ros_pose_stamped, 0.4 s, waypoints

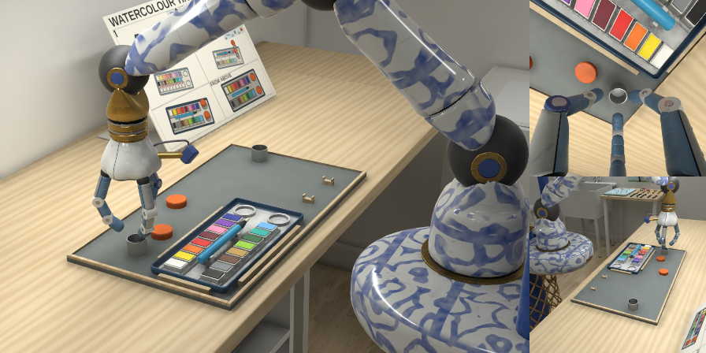R 559 160 62, 0 -1 -100, -1 100 -1, 40, tips 0 -32 146, 22 13 146, -22 13 145. Base. Camera -178 1164 716, 41 -81 -42, -89 -45 0
pose: {position: {x: 0.5594, y: 0.1605, z: 0.0616}, orientation: {x: -0.005, y: 1.000, z: -0.005, w: 0.000}}
gripper: {position: 0.0397}
thumb: {thumb_x: 0.0000, thumb_y: -0.0319, thumb_z: 0.1461}
index: {index_x: 0.0222, index_y: 0.0128, index_z: 0.1458}
middle: {middle_x: -0.0224, middle_y: 0.0130, middle_z: 0.1453}
base: {forward: 0.0000, left: 0.0000, turn_left: 0.000}

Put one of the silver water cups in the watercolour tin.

pose: {position: {x: 0.5593, y: 0.1605, z: 0.0594}, orientation: {x: -0.005, y: 1.000, z: -0.004, w: 0.001}}
gripper: {position: 0.0437}
thumb: {thumb_x: 0.0000, thumb_y: -0.0298, thumb_z: 0.1464}
index: {index_x: 0.0263, index_y: 0.0149, index_z: 0.1467}
middle: {middle_x: -0.0258, middle_y: 0.0147, middle_z: 0.1462}
